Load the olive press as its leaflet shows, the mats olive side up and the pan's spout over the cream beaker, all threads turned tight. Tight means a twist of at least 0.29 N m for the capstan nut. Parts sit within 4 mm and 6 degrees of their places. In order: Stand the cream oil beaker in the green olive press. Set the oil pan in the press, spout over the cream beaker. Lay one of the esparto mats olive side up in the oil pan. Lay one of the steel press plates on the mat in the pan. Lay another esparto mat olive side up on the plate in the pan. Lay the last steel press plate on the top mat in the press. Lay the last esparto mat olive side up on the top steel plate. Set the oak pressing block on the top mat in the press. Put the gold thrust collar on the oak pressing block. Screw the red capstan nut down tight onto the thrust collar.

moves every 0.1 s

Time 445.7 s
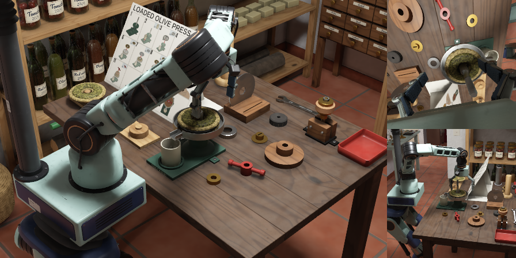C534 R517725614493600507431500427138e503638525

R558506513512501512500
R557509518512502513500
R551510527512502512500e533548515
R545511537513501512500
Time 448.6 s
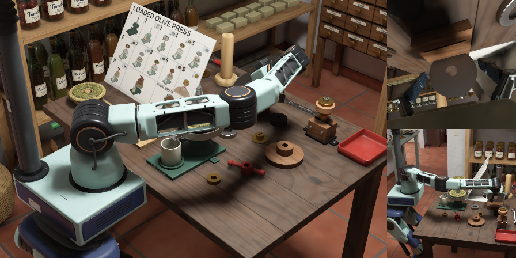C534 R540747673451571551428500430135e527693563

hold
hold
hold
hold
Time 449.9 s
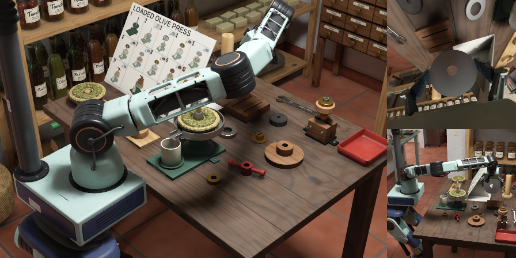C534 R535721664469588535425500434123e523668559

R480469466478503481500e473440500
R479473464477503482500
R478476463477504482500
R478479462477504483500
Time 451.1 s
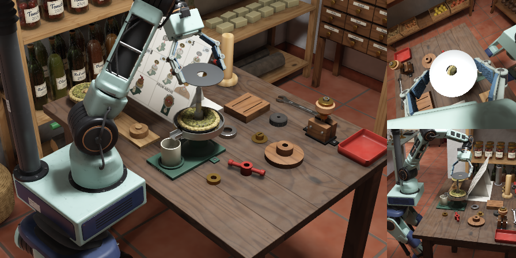C534 R505700614537573443416501446123e479620570

R491513484494501498500
R496512493
R498508499
R499504500500500500500
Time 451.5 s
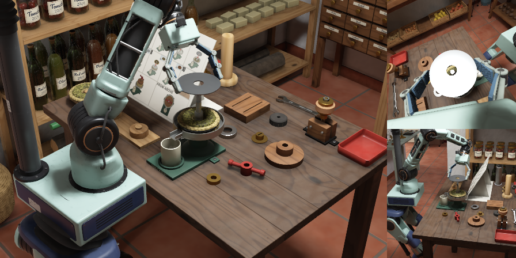C534 R504704611537571440415500447123e479621572

hold
hold
hold
R500507501
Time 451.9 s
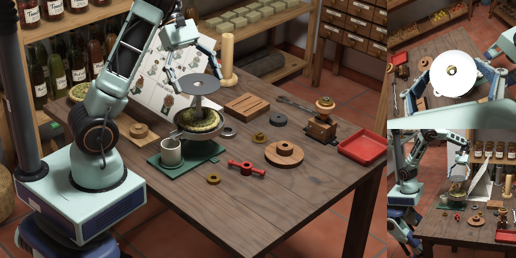C534 R504705611537571440415500447123e479621572

R500516501500500499500
R500528500
R499537500
R500540500e519517514
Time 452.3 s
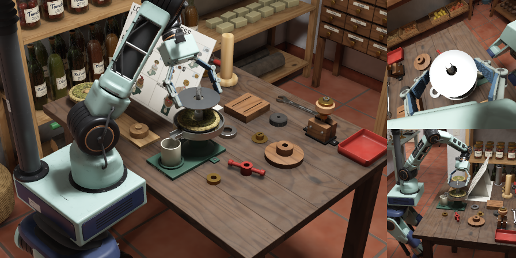C534 R504716611538570440415501447123e483625576

R499536500
R499527500
R499518500
R500510500
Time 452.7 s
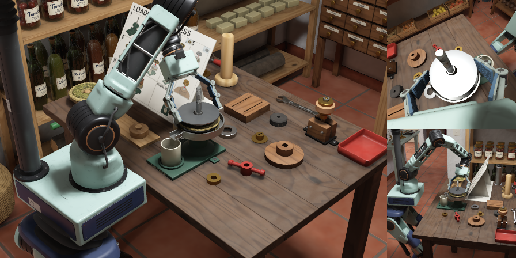C534 R504729611538570440415501447123e489630581

R500507499500500500511
R500503500
hold
hold
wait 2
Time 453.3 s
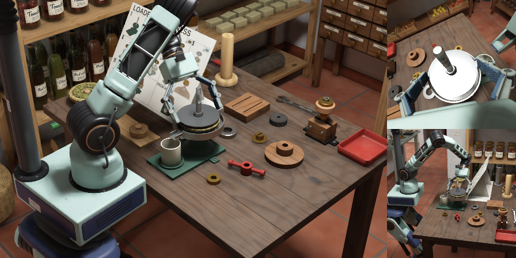C534 R504730611538570440415501447134e489631582

R499491500500500501504
R497482502
R487481509501501500500
R475487519502501501500e493500508
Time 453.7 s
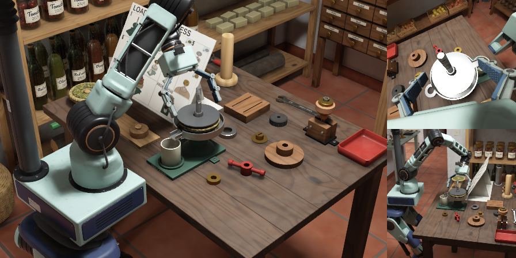C534 R503726611538571440415500447138e487629581

R461493530505502503500e494504514
R453499536508503505500e493505518
R449502538510504507500e493505518
R448505539512505508500e493505517
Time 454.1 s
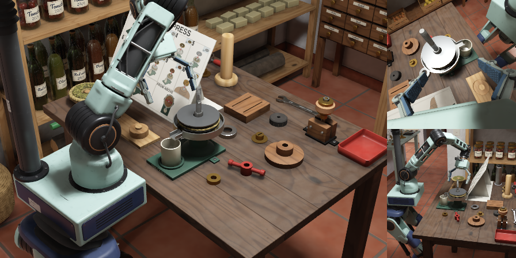C534 R485723625532578446413501450138e483630588

R450507539512505507500e493506516
R449508539512505507500e492506517
R449508539513505507500e492506517
R449508539513505507500e491506516
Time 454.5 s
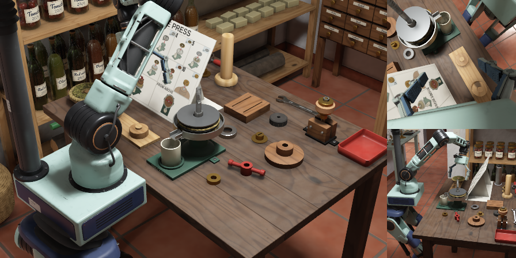C534 R460726644519590461410500457138e480633596

R449510539514504507500e489508517
R449511539514504506500e489508517
R449511540514505506500
R449513540514505506500
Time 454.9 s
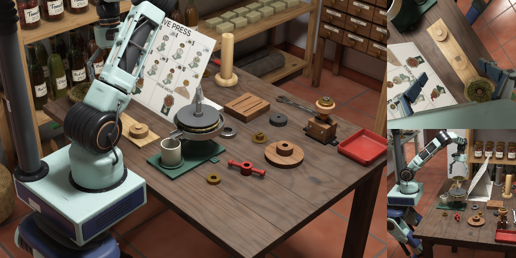C534 R438731661509597478407500464138e474637604

R450516539514505506500
R452518538513504505500e485512519
R457521534511503504500e485515520
R462524529509502503500e484516520
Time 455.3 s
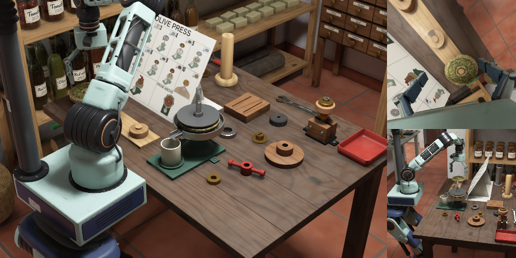C534 R418738677502600494405500469138e466643613

R475522520506502502500
R486519512
R495513506502500501500
R499509502
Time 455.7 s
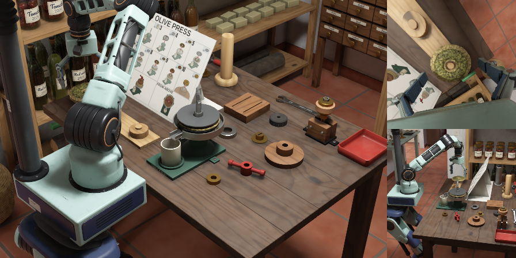C534 R410746683500600499404500471138e462648619

hold
hold
hold
R501506500
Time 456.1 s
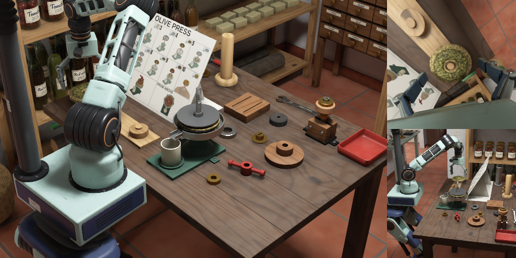C534 R410747683500600500404500471138e462648619

R502512499
R502513499
R501511500
R500508500
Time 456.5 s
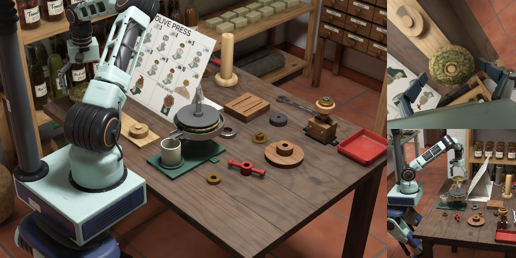C534 R411752683500600500404500471138e462649620

R500506500
hold
hold
R500500500500500500473
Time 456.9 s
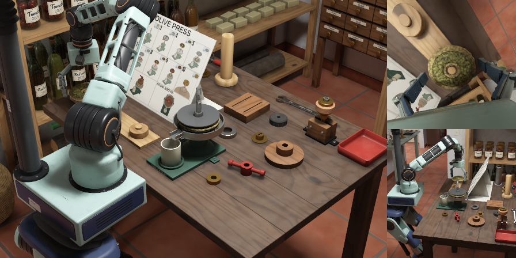C534 R411754683500600500404500471138e462650620

hold
hold
hold
hold
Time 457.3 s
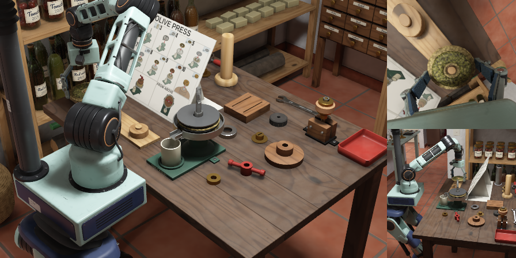C534 R411754683500600500404500471122e462650620

R500500500
hold
hold
R500490500
R502478498
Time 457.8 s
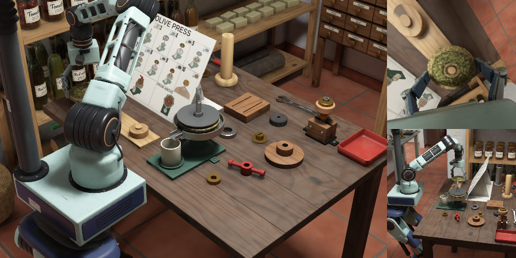C534 R411753683500600500404500471122e462649620

R512466490
R525460481500501500500e519473471
R536460473500503500500e526470462
R543463468499504500500
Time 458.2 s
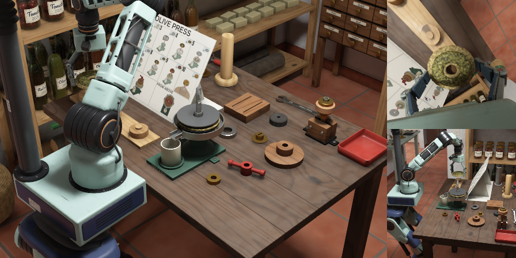C534 R420737675500600501404500473122e469638608

R545467465499504500500
R547470464499504500500
R548472463498504500500e514476448
R548474463498505500500e511481448
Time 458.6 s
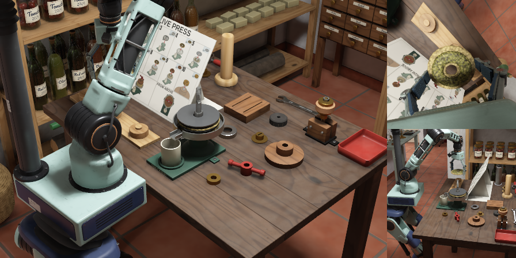C534 R440723660499600501402500479122e477625584

R549474463499505499500e505482446
R549475463499504499500e500484447
R550476462498504500500e498486449
R551476461498505500500e498491451
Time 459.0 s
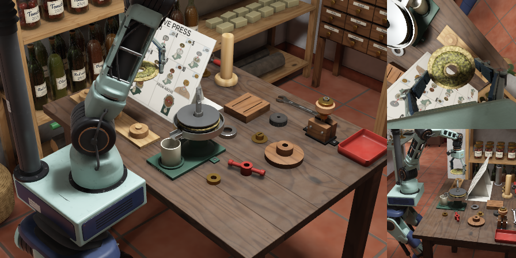C534 R461712644500600501401500485122e478617560

R551477461499505500500e501496453
R551479461499505500500e504501455
R551481461499504500500e507505459
R551483461499504499500e509508462
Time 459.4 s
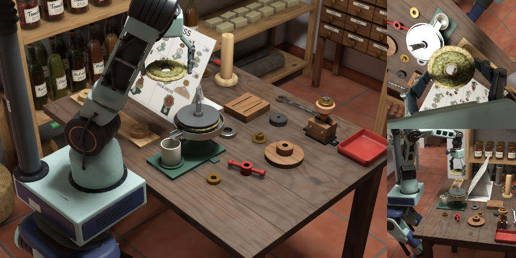C534 R483703627499600501400499492122e479617540

R550488462499504499500
R545495466499503500500
R532503476
R520508485499501499500
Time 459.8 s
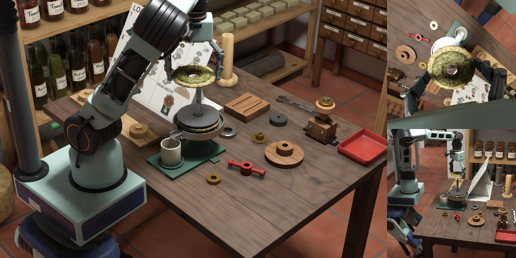C534 R501701613499600501400499496122e483622527

R509509493
R504507498
hold
R500501500
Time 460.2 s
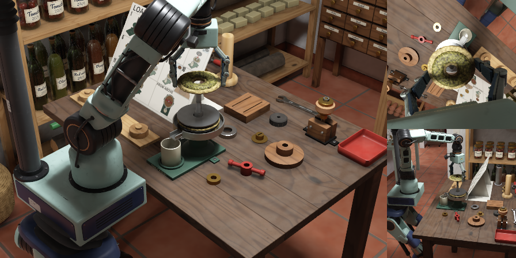C534 R504704611500600500400500497122e484622526

hold
hold
R500507500
R500516501
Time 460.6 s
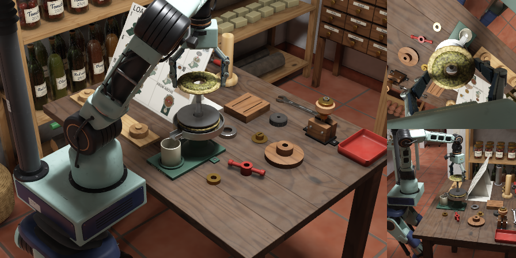C534 R503704611500600500400500497122e484622526

R499526501
R500534501
R500538500
R500536500
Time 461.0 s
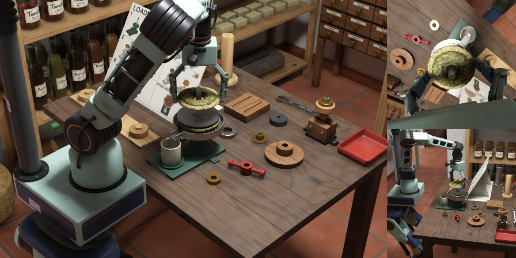C534 R503717611500600499400500497122e487623529

R500528500e510506504
R500519500
R500511500
R499506500500500500512
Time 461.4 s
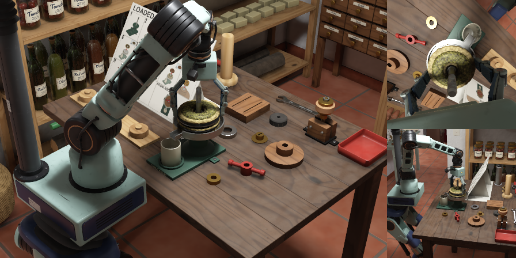C534 R503728611500600500400500497122e490625531

R500503500
hold
hold
hold
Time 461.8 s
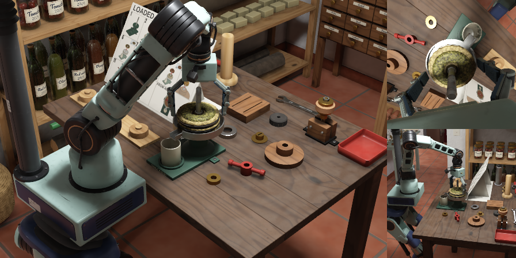C534 R503729611500600500400500497134e491626531

hold
R500490500
R501479499
R508471495
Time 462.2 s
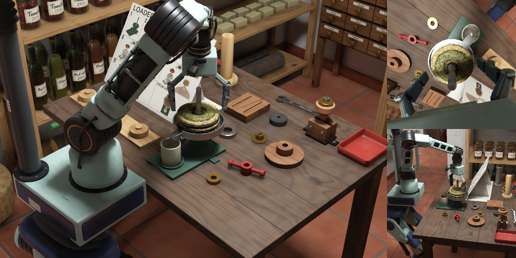C534 R504723611500600500400500497134e489624530

R518471490
R533483482e504507483
R546497476500500500460e512514482
R556509475500500500460e517518486
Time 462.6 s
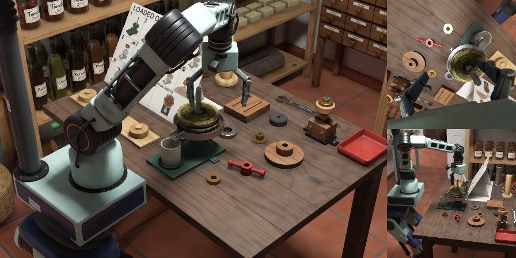C534 R517717604500600501400500496134e490627523

R558515478499500500460e521520493
R560518487499500499460e527523501
R562518495500500499460e531525508
R561519504e533528517
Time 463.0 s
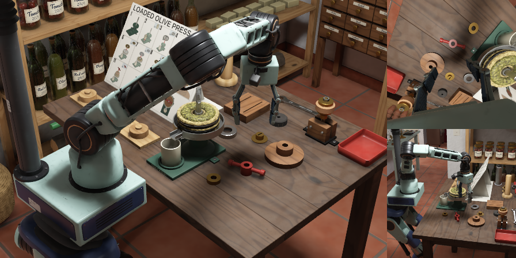C534 R546725598498600501400498496079e501638522

R560522510e533531523
R552529513e530531524
R539534511e524528520
R523530507e515520512
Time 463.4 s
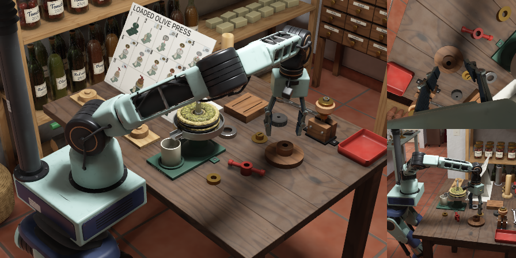C534 R566738602498600500400498496075e515651532

R511523504e508512505
R504515501e504506501
R501509501e501502500
Re500500500
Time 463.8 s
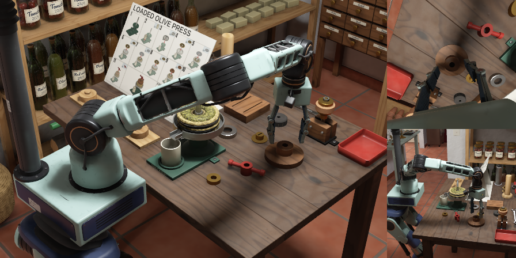C534 R567744603499600500400499496075e517655533

hold
hold
hold
R499507501
R498515501
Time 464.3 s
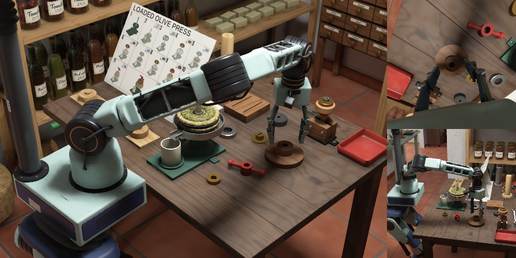C534 R567744603500600500400500496075e517655533

R499517501
R500514500
R500510500
R500506500
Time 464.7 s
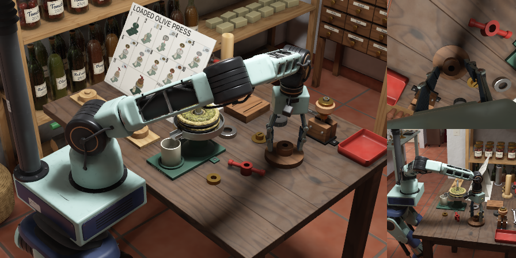C534 R567751603500600500400500496075e518658533

R499503500e502504499
hold
hold
R500500500500500500462
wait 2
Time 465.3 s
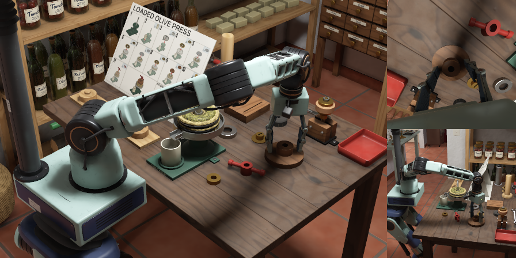C534 R567752603500600500400500496075e519659533

hold
hold
hold
hold
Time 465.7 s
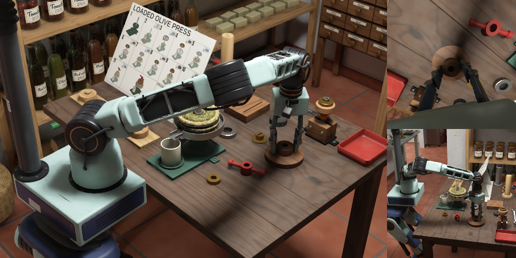C534 R567752603500600500400500496052e519659533

hold
hold
hold
R500490500
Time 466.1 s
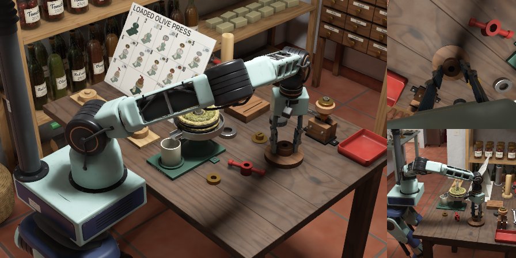C534 R567752603500600500400500496049e519659533

R499477500
R494461501
R486449502e485475497
R476444504e481471496
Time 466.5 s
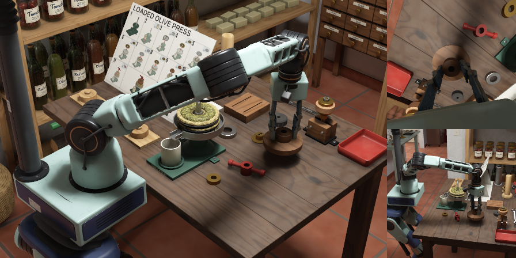C534 R565740603500600501400500496049e514651532

R467445504e478469496
R461449505e475469496
R458451506e474470497
R454452507e472472497
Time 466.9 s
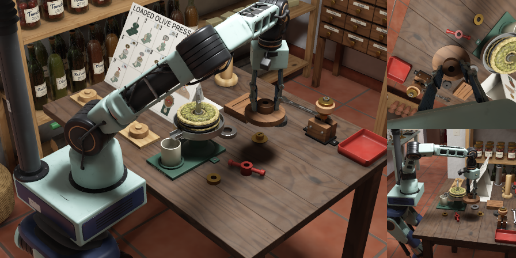C534 R548714606501600501400501496049e503637530

R452455507e471473498
R451458507e471475499
R449459507e470477499
R447463507e470480499
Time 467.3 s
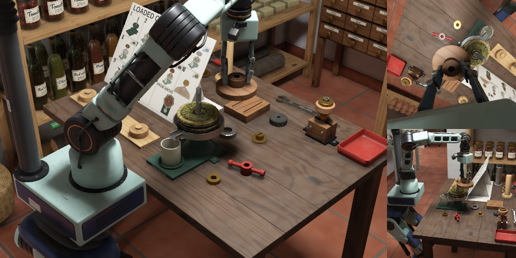C534 R529697608501600501400501496049e489625529

R447470508e473483499
R453484507
R462499505
R476511503
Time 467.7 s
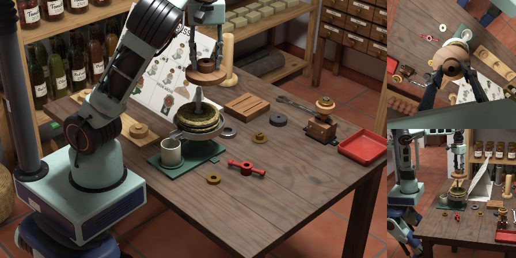C534 R506688611501600500400501496049e479619528

R488516502
R496513501
R499508500
hold
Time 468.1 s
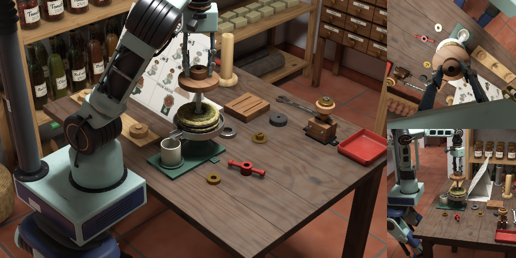C534 R503693612500600500400500496049e479619527

hold
hold
R501506500
R501513500
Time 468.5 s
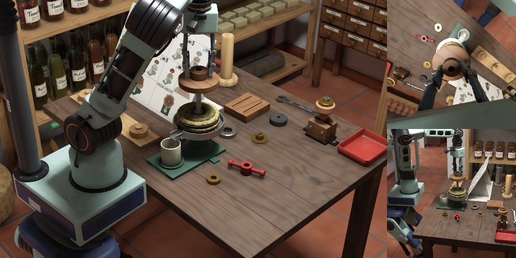C534 R503694612500600500400500496049e480620527

R500516500
R500518500
R500527500
R501534500
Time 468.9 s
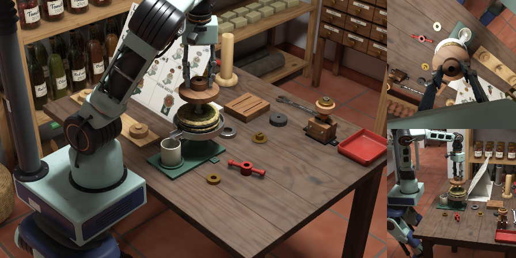C534 R503704612500600500400500497049e481620528

R500532500
R500523500
R500514500
R500508500500500500516
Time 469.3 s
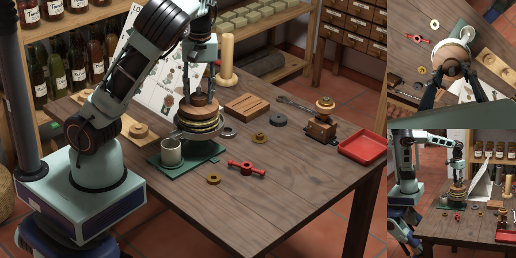C534 R503715612500600500400500496049e484621530

hold
hold
R500500500
hold
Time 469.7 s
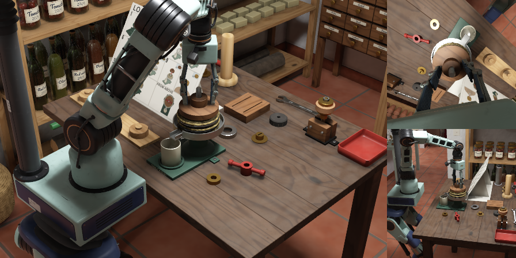C534 R503716612500600500400500496065e484621530

hold
R500489500
R501479498
R503477490e494501486
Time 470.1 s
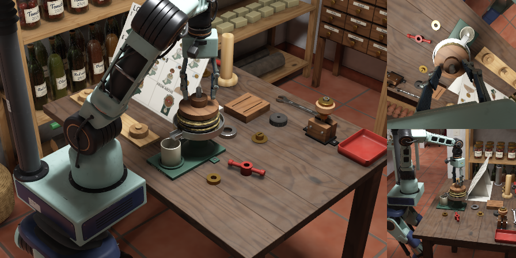C534 R504711611500600500400500496065e482621529

R505482480e495503478
R510498466
R513517456
R514532451
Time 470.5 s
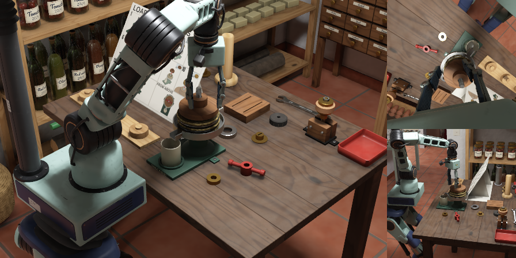C534 R508712595500600501400500496065e480624516

R514541452
R512549459
R510554466499501499500
R507555476e511512493
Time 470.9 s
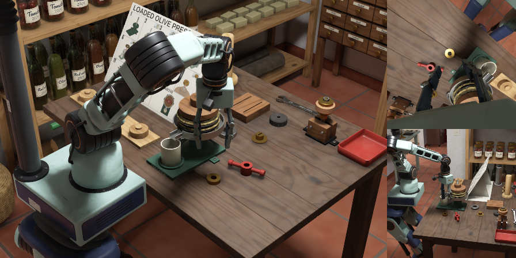C534 R513734578500600500400500497065e481630504

R504552485
R503541493
R501527498
R500516499
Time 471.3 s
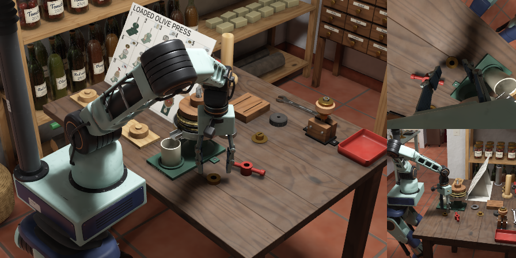C534 R514750575500600500400500497065e487634505

R500509500
R500503500
hold
hold
hold
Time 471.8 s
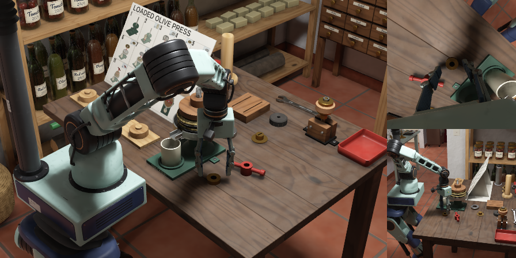C534 R514752575500600500400500497065e488635506

R499507500
R499513499
R499512499
R499507500
